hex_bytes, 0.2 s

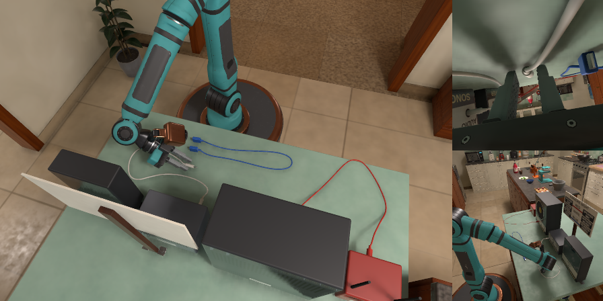R -175 866 465, 78 57 -26, 32 0 95, 24. Camera 881, -4 86 51, 100 4 0

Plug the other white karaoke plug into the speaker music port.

8028047FC800800800FFF
